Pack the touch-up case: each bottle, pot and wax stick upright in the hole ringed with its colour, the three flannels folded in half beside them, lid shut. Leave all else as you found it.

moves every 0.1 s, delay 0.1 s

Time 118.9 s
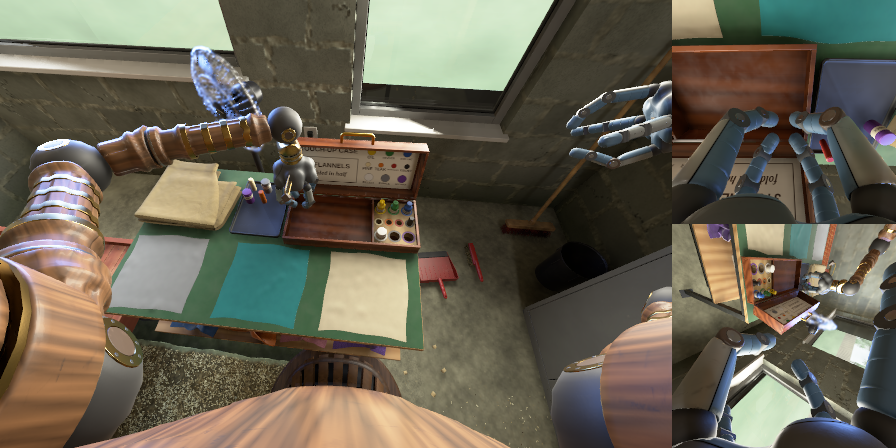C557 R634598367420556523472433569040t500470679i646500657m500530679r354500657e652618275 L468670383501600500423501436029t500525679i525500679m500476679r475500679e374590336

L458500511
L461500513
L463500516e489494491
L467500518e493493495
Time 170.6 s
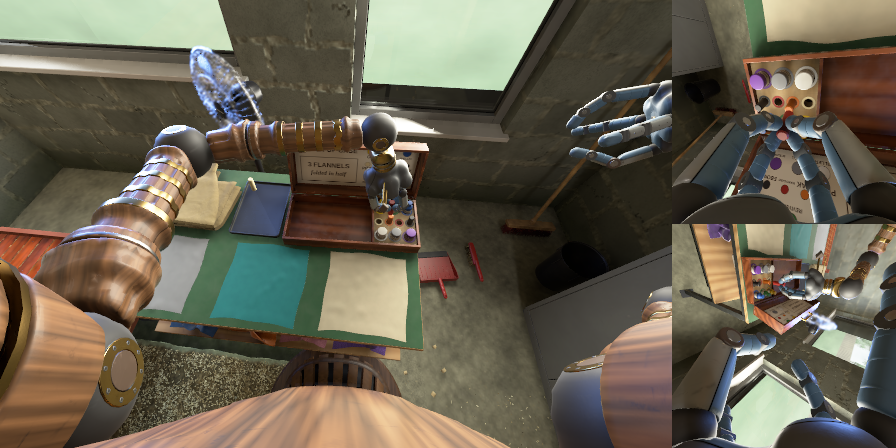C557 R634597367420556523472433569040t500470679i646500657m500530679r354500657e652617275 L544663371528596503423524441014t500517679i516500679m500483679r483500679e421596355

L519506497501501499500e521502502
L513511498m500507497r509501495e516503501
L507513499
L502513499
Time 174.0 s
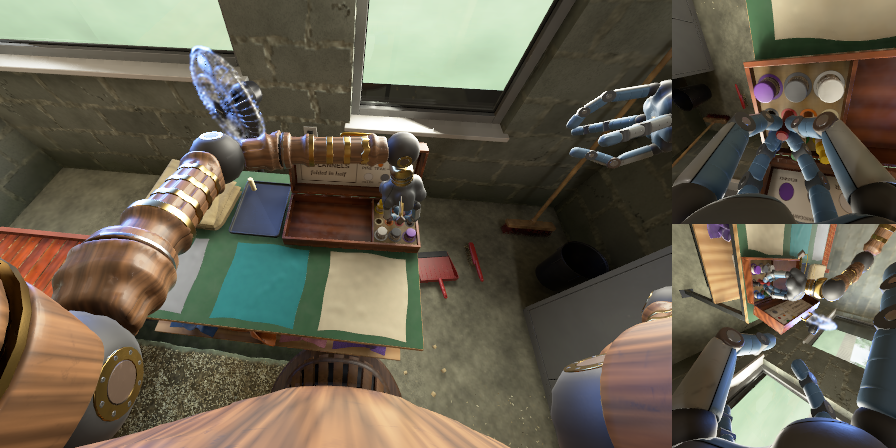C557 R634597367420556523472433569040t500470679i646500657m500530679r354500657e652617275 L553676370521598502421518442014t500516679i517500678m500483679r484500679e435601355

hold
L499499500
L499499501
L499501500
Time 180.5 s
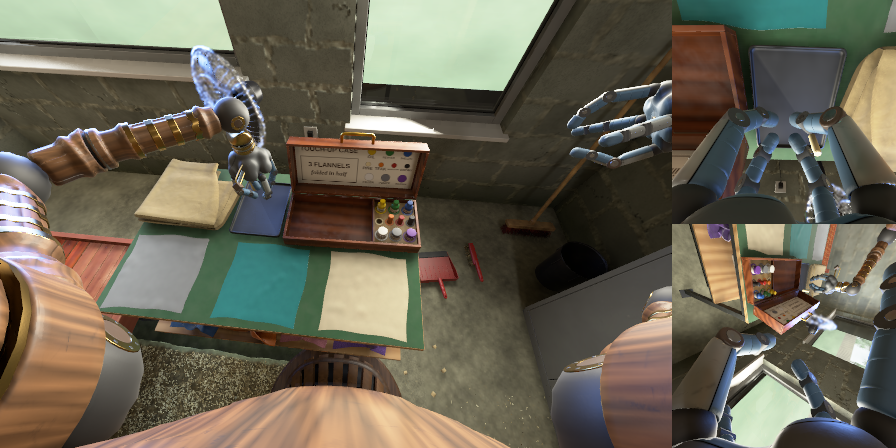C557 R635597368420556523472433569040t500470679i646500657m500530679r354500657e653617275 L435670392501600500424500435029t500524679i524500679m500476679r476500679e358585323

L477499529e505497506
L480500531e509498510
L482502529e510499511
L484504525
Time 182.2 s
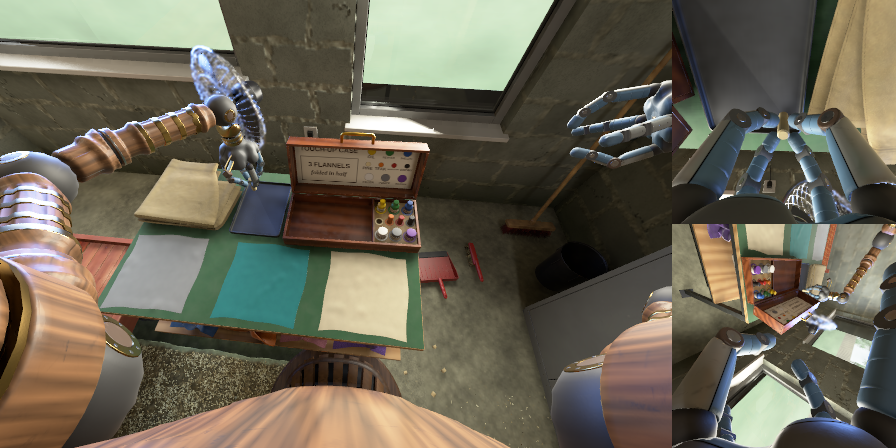C557 R635597367420556523472433569040t500470679i646500657m500530679r354500657e652617275 L420682414500600500424500435022t500521679i522500679m500479679r479500679e364590328

Lt500495500i495500500m500506499r505500500
Lt500495500i495500500m500506500r505500500
Lt500500499i495500500m500501500r501500500
Lt500498499i497500499m500504498r504500498
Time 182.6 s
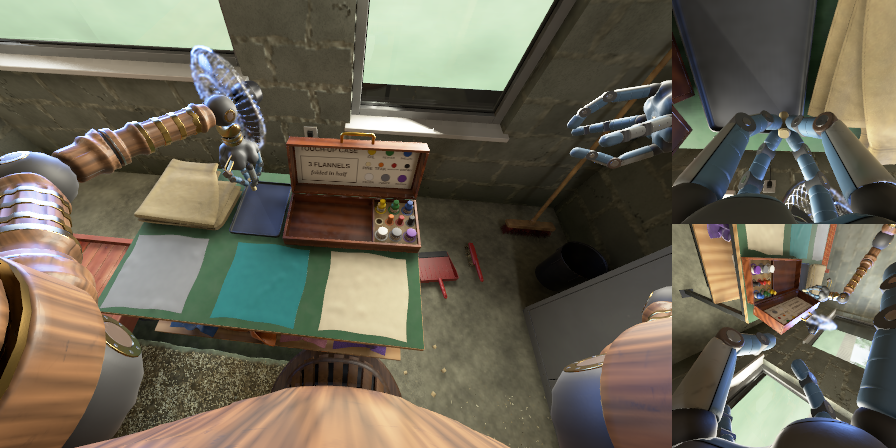C557 R635597367420556523472433569040t500470679i646500657m500530679r354500657e652617275 L420682414500600500424500435014t500517680i517500680m500483680r482500680e364590328

Lt500494497i493500496m500508495r508500496
Lt500493497i493500495m500509495r509500495
Lt500495497i494500496m500507496r508500496
hold
Lr507500496
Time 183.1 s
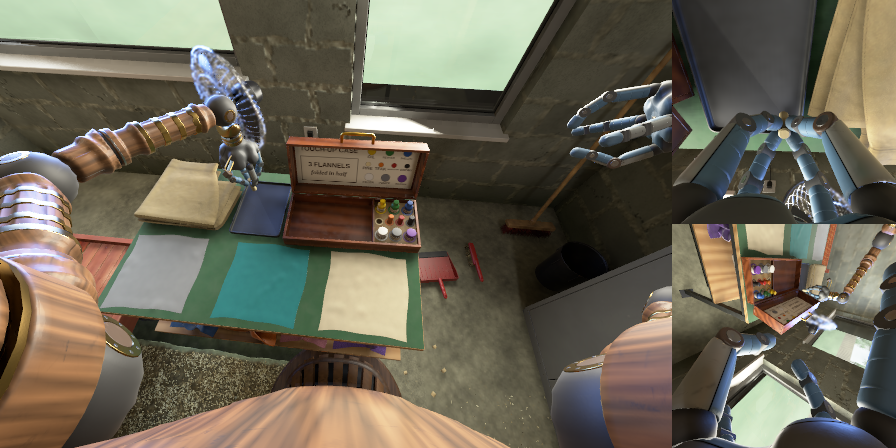C557 R635597367420556523472433569040t500470679i646500657m500530679r354500657e652617275 L420682414500600500424500435013t500517679i516500679m500484679r483500679e364590328

hold
hold
L499494500
L499487500
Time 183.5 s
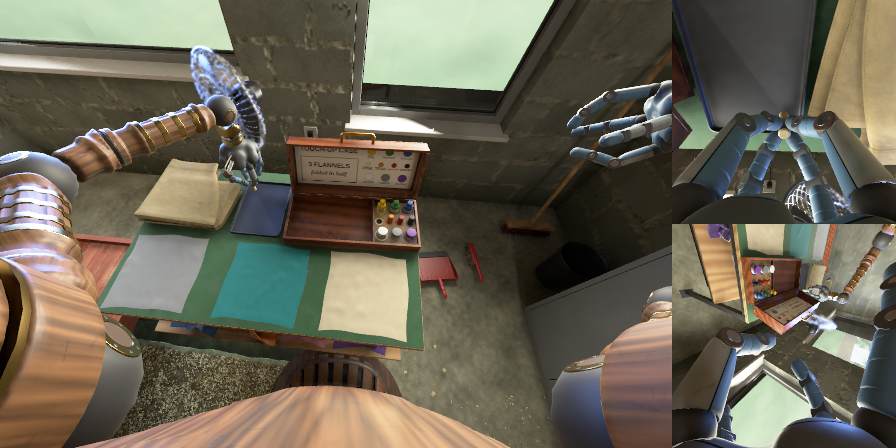C557 R635597367420556523472433569040t500470679i646500657m500530679r354500657e652617275 L420682414500600500424500435013t500517679i516500679m500484679r483500679e364590328

L499482499
L499481498
L500479496e498488501
L503479492e496487499
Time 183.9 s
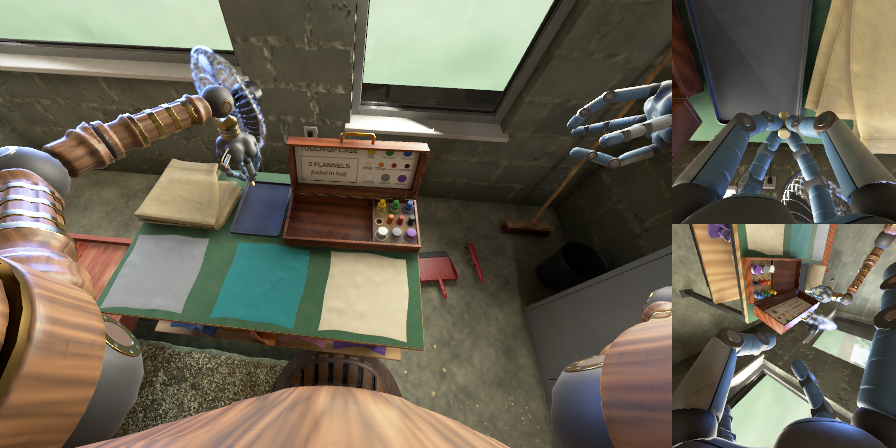C557 R635597367420556523472433569040t500470679i646500657m500530679r354500657e652617275 L420674414500600500424500435013t500517679i516500679m500484679r483500679e363587328

L507482484e495492497
L512488476e493495494
L514494470e492498492
L515498466t500495497i493500496m499509495r508501496e492502491
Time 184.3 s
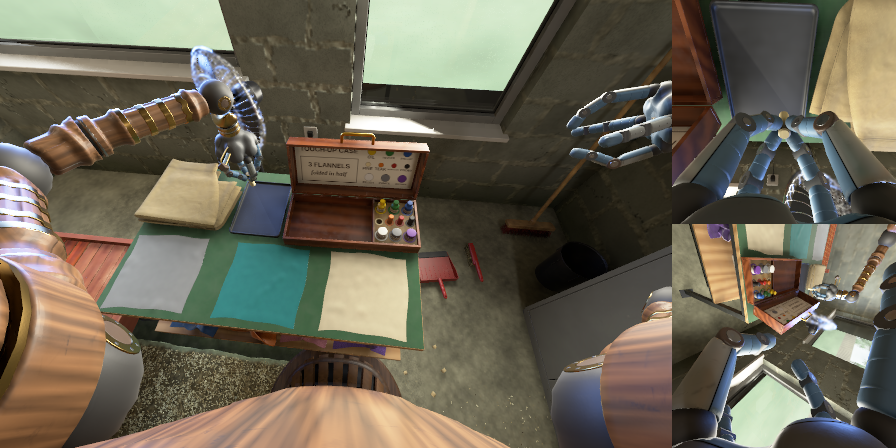C557 R635598367420556523472433569040t500470679i646500657m500530679r354500657e652617275 L425668406500600500424500435013t500517679i516500679m500484679r483500679e360582326

L518500467t500494498i492500496m499510495r509501496e495503494
L521500470t500494497r509500495e499503498
L526500475e505502505
L531500480
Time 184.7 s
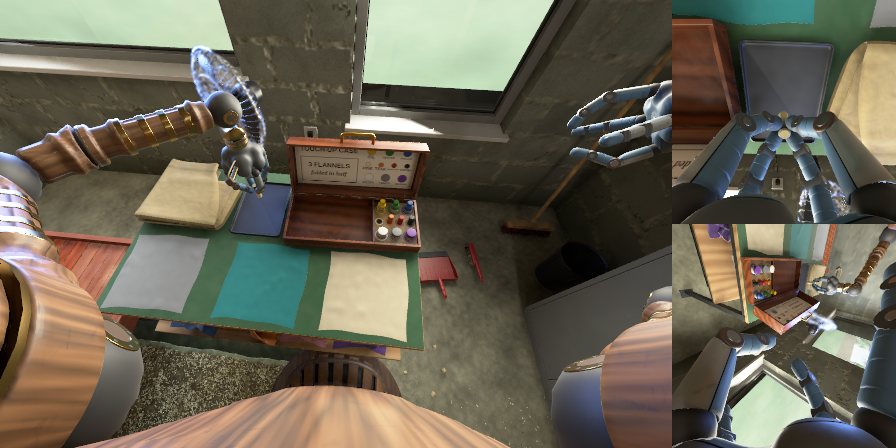C557 R635597368420556523472433569040t500470679i646500657m500530679r354500657e653617275 L434668392500600501424500435013t500517679i516500679m500484679r483500679e357583322

L535500483
L538499484
L542499485e521504520
L545500486e525502523
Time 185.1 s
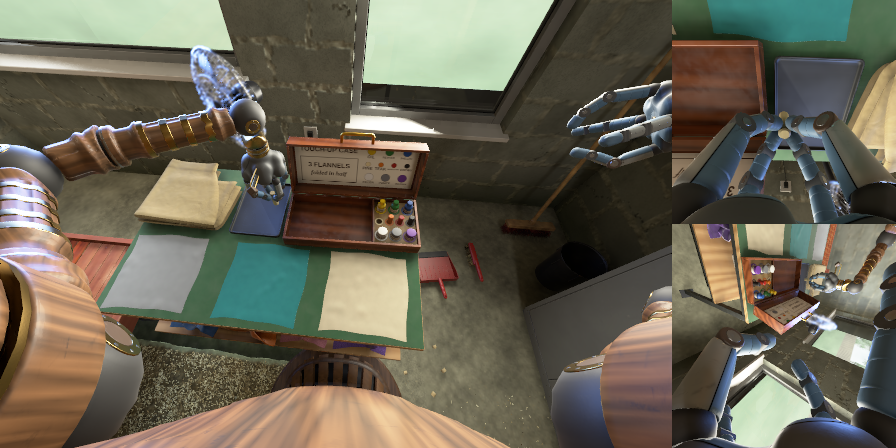C557 R635597368420556523472433569040t500470679i646500657m500530679r354500657e652617275 L450667385500600500424500435013t500517679i516500679m500484679r483500679e362585327

L546500487
L547499488
L548499489e534505524
L548500490500500499500e537503524
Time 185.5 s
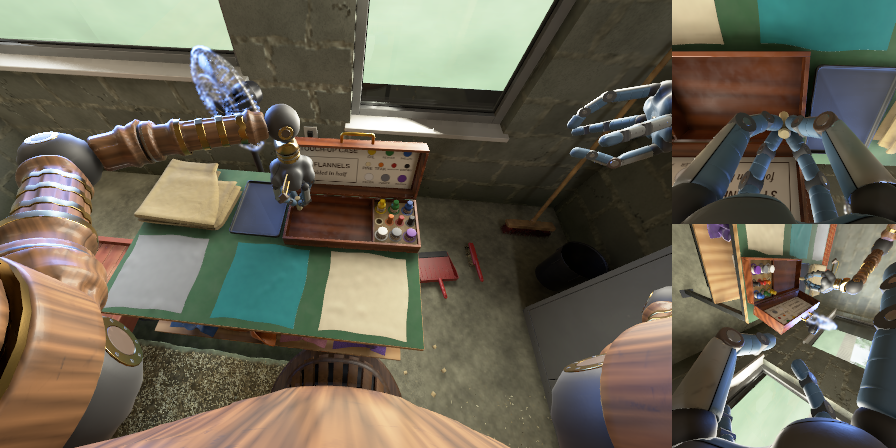C557 R634597368420556523472433569040t500470679i646500657m500530679r354500657e652617275 L471667379500600500424500435013t500517679i516500679m500484679r483500679e374587337

L546499491
L544499493
L542499494
L541499494e539502517
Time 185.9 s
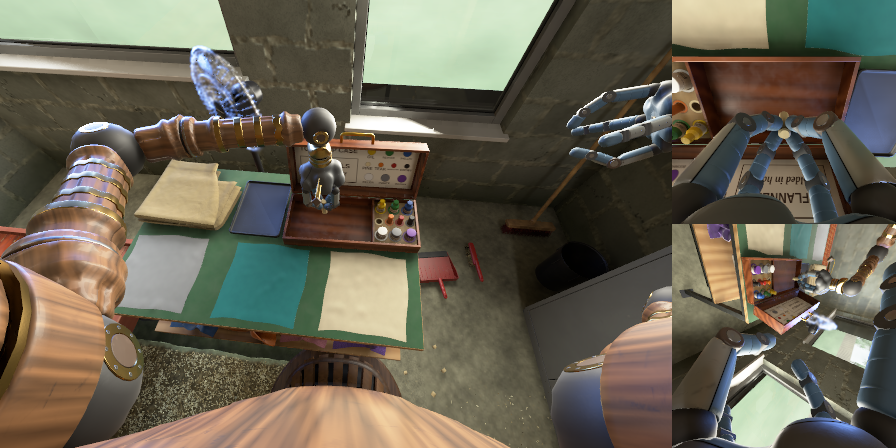C557 R634597367420556523472433569040t500470679i646500657m500530679r354500657e652617275 L492667376500600500424500435013t500517679i516500679m500484679r483500679e390589346

L540500495e539500516
L539499495
L537499496
L535499496
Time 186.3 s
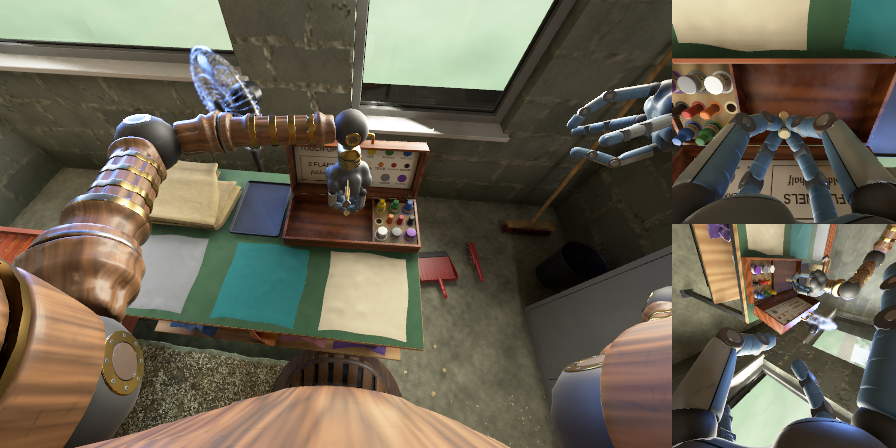C557 R634597367420556523472433569040t500470679i646500657m500530679r354500657e652617275 L510667374500600499424500435013t500517679i516500679m500484679r483500679e406589353

L532499496e534500508
L530499496e532498507
L527499496
L524500496
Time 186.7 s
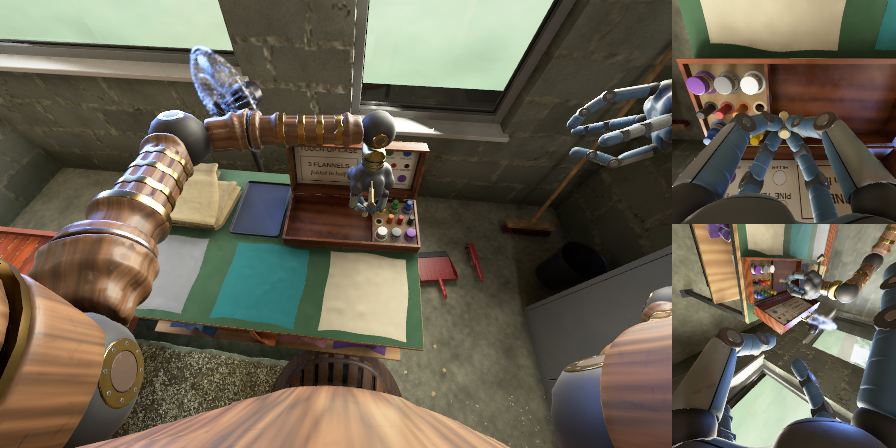C557 R634597367420556523472433569040t500470679i646500657m500530679r354500657e652617275 L525667373500600500424500435013t500517679i516500679m500484679r483500679e420589356

L521502497
L517504498
L513505498
L511504497
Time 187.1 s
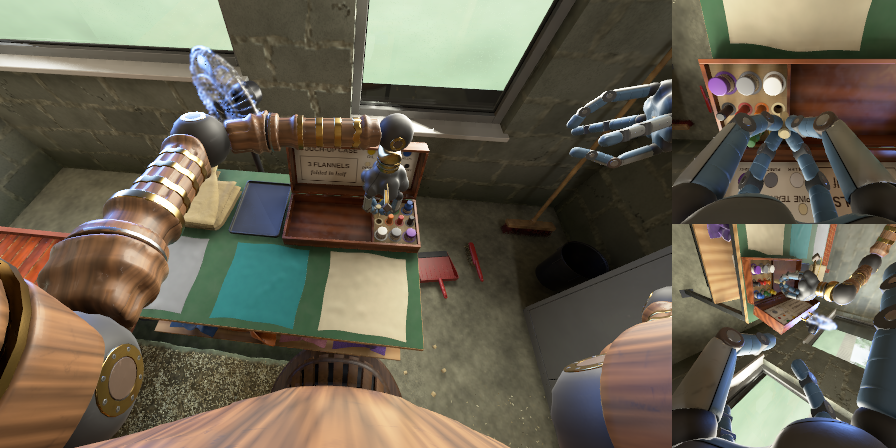C557 R634597367420556523472433569040t500470679i646500657m500530679r354500657e652617275 L534669372500600500424500435013t500517679i516500679m500484679r483500679e429591357

L505502498
hold
hold
L499500499
